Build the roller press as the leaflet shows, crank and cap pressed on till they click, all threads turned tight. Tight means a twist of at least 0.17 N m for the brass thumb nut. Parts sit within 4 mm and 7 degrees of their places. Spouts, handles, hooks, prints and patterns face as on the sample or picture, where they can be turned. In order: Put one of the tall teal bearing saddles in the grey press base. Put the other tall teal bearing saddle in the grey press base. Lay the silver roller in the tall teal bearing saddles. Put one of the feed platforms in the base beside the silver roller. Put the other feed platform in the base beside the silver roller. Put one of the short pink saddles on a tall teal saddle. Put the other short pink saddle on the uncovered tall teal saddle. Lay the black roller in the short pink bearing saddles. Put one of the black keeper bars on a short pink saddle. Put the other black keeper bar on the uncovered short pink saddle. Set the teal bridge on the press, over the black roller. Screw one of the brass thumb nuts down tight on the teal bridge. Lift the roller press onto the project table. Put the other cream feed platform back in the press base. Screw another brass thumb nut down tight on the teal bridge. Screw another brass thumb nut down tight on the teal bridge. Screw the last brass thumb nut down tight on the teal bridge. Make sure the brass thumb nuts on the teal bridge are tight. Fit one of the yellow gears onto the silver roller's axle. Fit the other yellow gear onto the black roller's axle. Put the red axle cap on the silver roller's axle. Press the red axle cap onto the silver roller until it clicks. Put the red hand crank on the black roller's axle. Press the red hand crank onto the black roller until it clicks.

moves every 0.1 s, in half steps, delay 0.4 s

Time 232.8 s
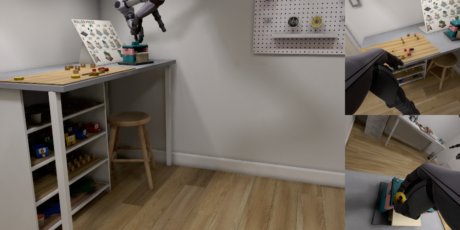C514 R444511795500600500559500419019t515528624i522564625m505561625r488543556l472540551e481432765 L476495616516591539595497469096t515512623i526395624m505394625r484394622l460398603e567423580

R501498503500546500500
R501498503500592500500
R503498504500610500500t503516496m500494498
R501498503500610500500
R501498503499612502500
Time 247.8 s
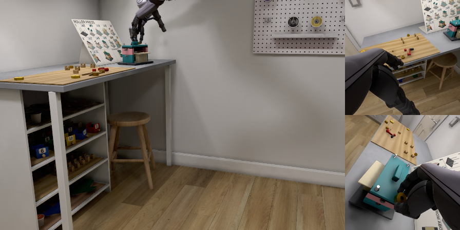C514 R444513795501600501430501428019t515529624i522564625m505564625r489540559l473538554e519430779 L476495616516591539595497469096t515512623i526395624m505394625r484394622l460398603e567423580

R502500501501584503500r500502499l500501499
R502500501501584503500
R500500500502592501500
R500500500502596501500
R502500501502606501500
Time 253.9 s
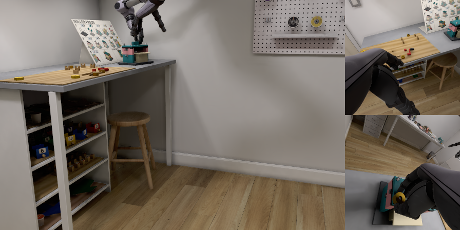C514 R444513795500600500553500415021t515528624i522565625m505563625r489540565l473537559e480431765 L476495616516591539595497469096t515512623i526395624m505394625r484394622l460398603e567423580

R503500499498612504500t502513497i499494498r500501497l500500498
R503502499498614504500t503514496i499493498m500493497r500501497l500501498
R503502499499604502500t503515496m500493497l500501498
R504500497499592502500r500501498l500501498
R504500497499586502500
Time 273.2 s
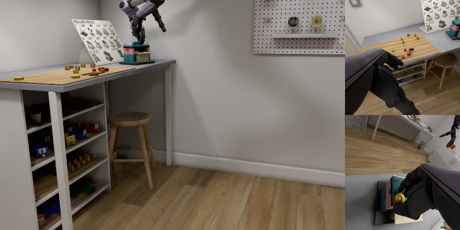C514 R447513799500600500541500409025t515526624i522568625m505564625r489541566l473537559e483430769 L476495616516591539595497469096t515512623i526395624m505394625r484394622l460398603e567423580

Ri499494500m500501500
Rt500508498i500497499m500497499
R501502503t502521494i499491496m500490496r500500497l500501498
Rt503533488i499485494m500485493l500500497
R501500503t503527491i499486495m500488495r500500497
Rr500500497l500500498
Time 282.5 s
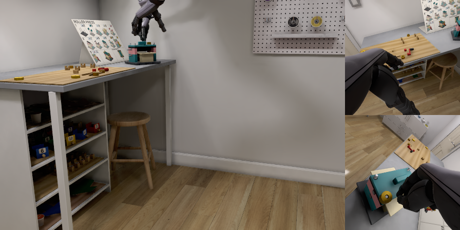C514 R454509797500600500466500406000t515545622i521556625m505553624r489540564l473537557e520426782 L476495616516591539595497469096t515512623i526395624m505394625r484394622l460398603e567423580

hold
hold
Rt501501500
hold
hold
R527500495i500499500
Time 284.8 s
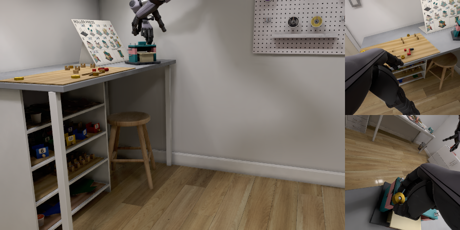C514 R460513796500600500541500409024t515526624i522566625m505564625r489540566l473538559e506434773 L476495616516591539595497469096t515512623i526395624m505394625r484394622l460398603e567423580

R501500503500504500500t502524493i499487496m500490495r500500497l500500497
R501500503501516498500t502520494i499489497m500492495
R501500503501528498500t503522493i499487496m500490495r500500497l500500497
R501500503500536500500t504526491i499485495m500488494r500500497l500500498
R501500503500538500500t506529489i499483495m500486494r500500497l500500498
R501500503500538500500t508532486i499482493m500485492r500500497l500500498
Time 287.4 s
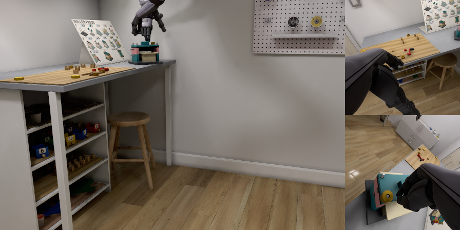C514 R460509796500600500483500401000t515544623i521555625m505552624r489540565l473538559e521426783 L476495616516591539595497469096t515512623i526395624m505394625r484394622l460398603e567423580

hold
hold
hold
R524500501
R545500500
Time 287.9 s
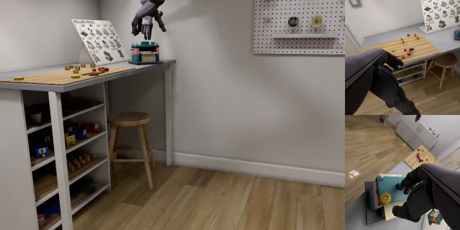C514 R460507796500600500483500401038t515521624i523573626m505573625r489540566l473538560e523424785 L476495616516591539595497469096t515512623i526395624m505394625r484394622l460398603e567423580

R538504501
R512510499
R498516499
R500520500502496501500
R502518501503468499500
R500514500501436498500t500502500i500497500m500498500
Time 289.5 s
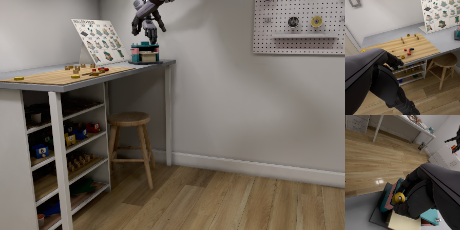C514 R466513796500600500541500409023t515527624i522565626m505564625r489540566l473538560e513433776 L476495616516591539595497469096t515512623i526395624m505394625r484394622l460398603e567423580

Rt504538483i498481493m500483490
R500500500500502500500t504530488i499484494m500486493r500500497l500500498
R502500501500516500500t503525491i499486496m500489495r500500497l500500498
R502500501500530500500r500500497l500500498
R502500501500536500500r500500497l500500498
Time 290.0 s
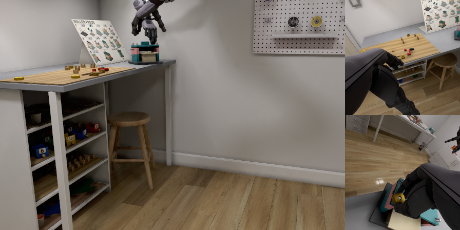C514 R466513796500600500541500409018t515529624i522564625m505560625r489540564l473538558e513433776 L476495616516591539595497469096t515512623i526395624m505394625r484394622l460398603e567423580

R502500501500536500500t506529488i499485494m500487493r500501497l500500498
R500500500500538500500t508532486i499483493m500485492l500501498
R500500500500538500500t510535484i498481493m500483491r500501498l500501498
R500500500500538500500r500501498l500501498
R500500500499536502500t513535484
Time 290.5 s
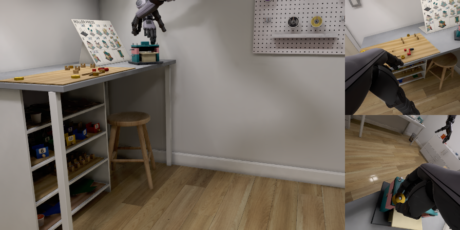C514 R466513796500600500521500402017t511530624i522563625m505561625r489540560l473538555e516431778 L476495616516591539595497469096t515512623i526395624m505394625r484394622l460398603e567423580

R499500502499530502500r500501499l500501499
R504500502500520500500t513535484i498477491m500489496r500501499l500501499
R505500503502514501500t504525488i498478492m500494499
R502500501502512501500t501515492
R498500499500512500500t501516492i498482493m500495498
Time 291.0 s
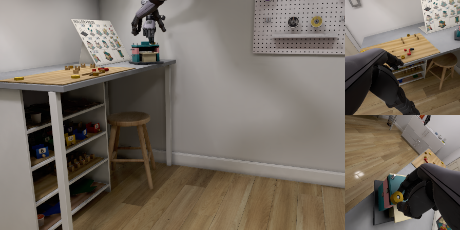C514 R466513796500600500488500401007t513535622i522565626m505549619r488542556l472539552e523427782 L476495616516591539595497469096t515512623i526395624m505394625r484394622l460398603e567423580

R498500499500510500500t498486507i500501501m500509507r500497510l501497509
R500500500t498489507i500498501m500507507
Rt498491506i500496500l500499507
Rt498497503i499494500r500500503
R500494500i499494500m500502501
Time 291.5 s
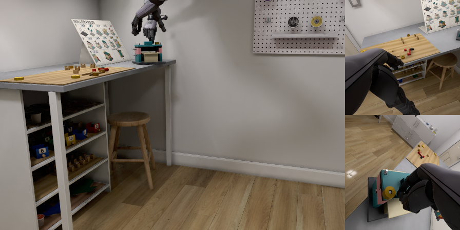C514 R466513796500600500475500403000t517552618i521558625m505543618r488543556l472540551e527424784 L476495616516591539595497469096t515512623i526395624m505394625r484394622l460398603e567423580

R501486498t499502499i500497499m500499500r500500499l500500499
R500480500t499498499i500501499m500503500r500500499
R500478500t499488500i501508499m500513501
R498480499t499479501i501515500m500523502r500500501
R500482500t499480501i502516500m500520501l500500501
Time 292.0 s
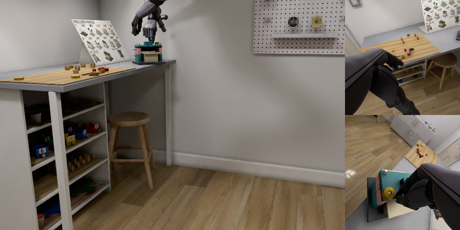C514 R466512796500600500474500403000t516544624i521555627m505549625r489540566l473538560e528423784 L476495616516591539595497469096t515512623i526395624m505394625r484394622l460398603e567423580

R501488498
Rm500504499
hold
hold
hold
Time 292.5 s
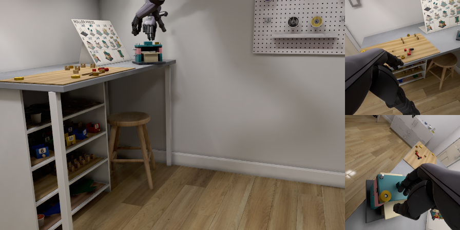C514 R466507796500600500474500403032t515524625i523570626m505571626r489540566l473538559e530418788 L476495616516591539595497469096t515512623i526395624m505394625r484394622l460398603e567423580

R524500496
R546500492497500501500
R538504494
R513510497
R500516500
R500520500500494500500
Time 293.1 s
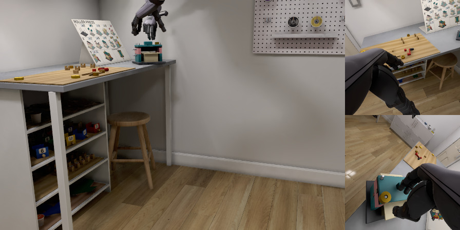C514 R468507795500600500474500403037t515521625i523573626m505573625r489540566l473538560e532416789 L476495616516591539595497469096t515512623i526395624m505394625r484394622l460398603e567423580

R500518500502462501500
R500514500502428501500t500504500i500498500m500498500
R498512499500412500500t500507500i499495500m500495500
R498510499501414498500i499494500m500495500
R498506499501446498500t500505500i499494500m500495500
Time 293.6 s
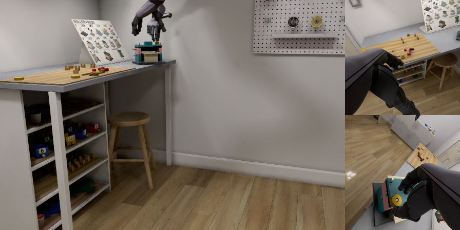C514 R473510795500600499476499403037t515521625i523573626m505573625r489540566l473538560e534416788 L476495617516591539595497469096t515512623i526395624m505394625r484394622l460398603e567423580

R500502500501478498500t500505500i499494500m500495500
Rt500500499i499494500m500495500
R500500500t500499500i500499500m500495500
Ri500500499m500495500
Rt501500500m500495500
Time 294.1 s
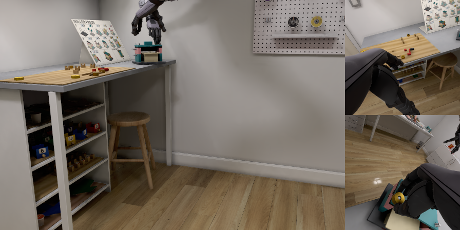C514 R473513794499600499539499408025t515527625i522567626m505568625r489540566l473538560e521430779 L476495616515591539595497469096t515512623i526395624m505394625r484394622l460398603e567423580

Rt501508498i499493498m500497498
Rt502523493i499486496m500491495r500500498l500500498
R499500502500504500500t504535486i498480494m500484492r500500497
R499500502501516498500t504531488i499482494m500486493r500500497l500500497
R499500502503528499500t504528489i499483494m500487494r500500497
R501500503502536501500r500500497l500500498
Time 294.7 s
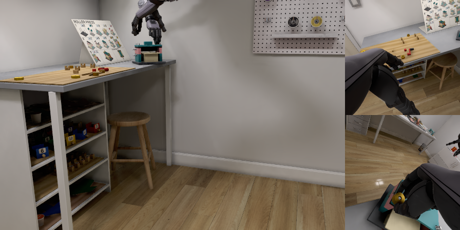C514 R473513794500600499541499409020t515528624i522564625m505561625r489540566l473538560e521431778 L476495616516591539595497469096t515512623i526395624m505394625r484394622l460398603e567423580

R502500501500538500500t505531487i498481493m500485493r500500497l500500498
R501500503500538500500t507535484i498479492m500483491r500500497l500500498
R502500501500538500500t509538482i498477491m500482490r500501497l500500498
R502498501502538501500t511537482l500501498
R501498503502538501500r500501498l500501498
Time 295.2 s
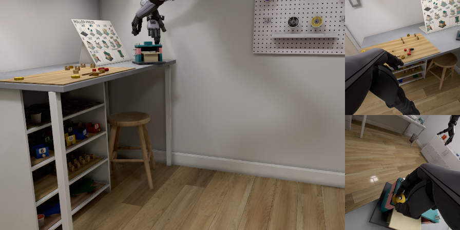C514 R473513795500600500521500402017t512530624i522564625m505561625r489540561l473538556e524428780 L476495616516591539595497469096t515512623i526395624m505394625r484394622l460398603e567423580

R501500503500538500500t514537482r500501498l500501498
R501498503500536500500
R504498502500528500500t515537482m500485492r500502499l500501499
R503500499499518502500t510534483i497470487m500495499
R504500500500514500500t502518490i499482493l500501499
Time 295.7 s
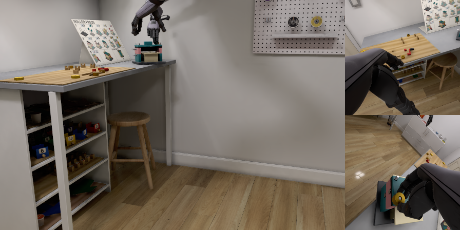C514 R473513794500600500487500401015t508531623i522563625m505560624r488541557l473539553e530422785 L476495616516591539595497469096t515512623i526395624m505394625r484394622l460398603e567423580

R500500500502514501500t501517491m500497500
R500500500502512501500t497484508i500503501m500512508r501497510l501498508
R500500500500506500500t498487508i500499501m500508508
Rt498491506i500496500r500498508
Rt498498503
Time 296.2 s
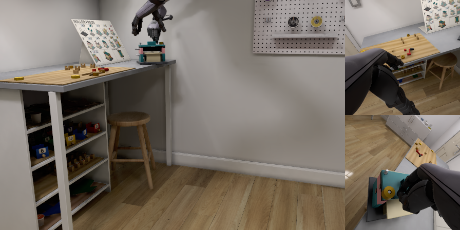C514 R473513795501600500466500406000t517552617i521557624m505543617r488543556l472540551e534418787 L476495616516591539595497469096t515512623i526395624m505394625r484394622l460398603e567423580

Rt499502500i499495500
R500498500t502516494i499492497m500492496r500500499l500500499
R501490498t504530484i499484493m500485491r500500497l500500497
R501484498t504531483i499484492l500500498
R500480500t502515492i500495496m500498496r500500499
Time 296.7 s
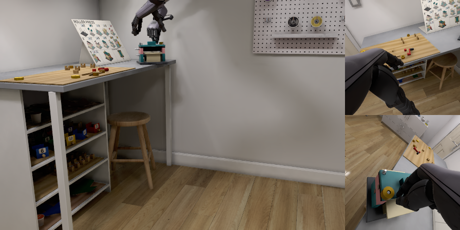C514 R473513795500600500463500407000t515541625i521554625m505551625r489540566l473538559e535417788 L476495616516591539595497469096t515512623i526395624m505394625r484394622l460398603e567423580

R500478500t500488500i501514501m500515501r500500502l500500502
R500480500t499472502i502520501m500521502r500500503l500500503
R501486498t499473502i502516501
R501492498i501509500m500513501l500500501
Rt500495500
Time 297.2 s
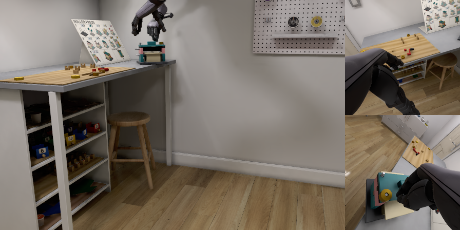C514 R473509795500600501463501407000t515547622i521555625m505550623r489540563l473538557e536413790 L476495616516591539595497469096t515512623i526395624m505394625r484394622l460398603e567423580

hold
hold
hold
Rt501501500
Ri500499500
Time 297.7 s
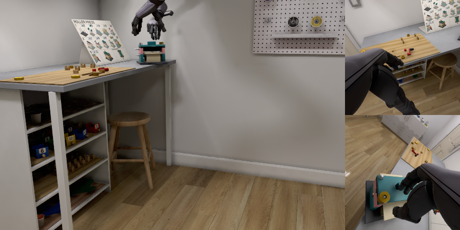C514 R473507794500600500463500407039t514520624i523574626m505573625r489540566l473538560e537408792 L476495616516591539595497469096t515512623i526395624m505394625r484394622l460398603e567423580

hold
R507500499
R532500494499500502500
R548502488
R533506492
R508512497
R500516500
R500520500498488499500
R501516498500448500500
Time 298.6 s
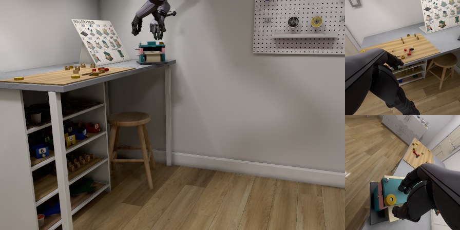C514 R479507793500600500463500407038t515521624i523573626m505574625r489540566l473538560e539403795 L476495617516591539595497469096t515512623i526395624m505394625r484394622l460398603e567423580

R499514497500408500500t500502500i500496499m500497500
R500512500502392501500t500504500i499493499m500495500
R497510501501406498500t500504500m500495500
R499506502501444498500t500504500i500496500m500495500
R498502499501480498500t500504500i500497500m500495500
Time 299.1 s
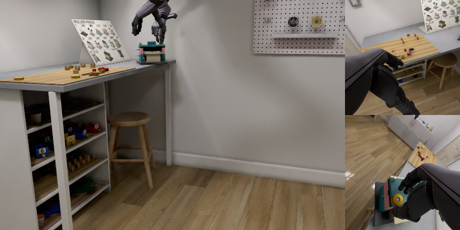C514 R480511793499600499477499403038t515521624i523573626m505574625r489540566l473538560e538412790 L476495617516591539595497469096t515512623i526395624m505394625r484394622l460398603e567423580

Ri500496500m500495500
Rt500504500i500501500m500495500
Rt500499500m500495500
Rm500495500
Rt500504499i500498500m500498499
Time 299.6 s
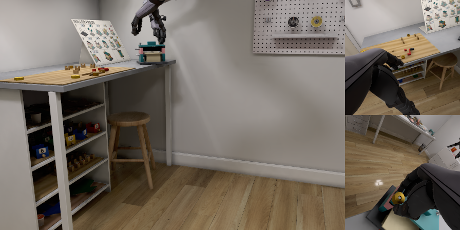C514 R480513793499600499541499409025t515526624i522566625m505566625r489540566l473538560e529427781 L476495616516591539595497469096t515512623i526395624m505394625r484394622l460398603e567423580

Rt501516496i499493498m500494496r500500498l500500498
R501498503500504500500t502521494i499490497m500492495r500500497
R502498501503518499500t502522493i499490497m500490495r500500497l500500497
R504498502503532499500t503525491i499488496m500488494r500500497
R502498501500538500500t505529489i499486496m500486494r500500497l500500498
R501498503500538500500t506533486i499484495m500484492r500500497l500500498
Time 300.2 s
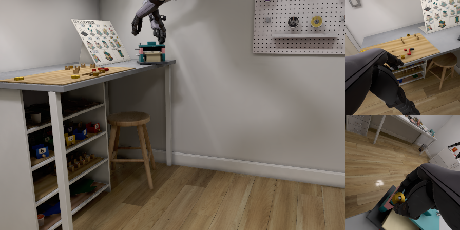C514 R480513793500600499541500409020t515528624i522565625m505561625r489540566l473538559e528428780 L476495616516591539595497469096t515512623i526395624m505394625r484394622l460398603e567423580

R499498502500538500500t508536484i499483494m500482491r500500497l500500498
R499498502500538500500t510538482i499482493m500480490r500501497l500500498
R502498501500538500500i498481493l500501498
R504498502500538500500m500482491r500501498l500501498
R504498502500538500500t511537482i498481492m500483491r500501498l500501498
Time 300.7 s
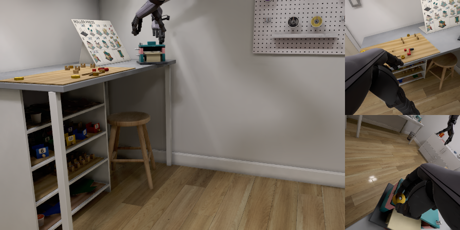C514 R480513793500600500516500401018t511530624i522564625m505561625r489540560l473538555e532423784 L476495616516591539595497469096t515512623i526395624m505394625r484394622l460398603e567423580

R501498503502536501500
R502498501502526501500
R503498499500518500500t509530485i498472489m500494497r500501500l500501499
R504500502500514500500t501515492i499484494m500495499
R498500499499512502500t501515492i499483494r500501500l500501499
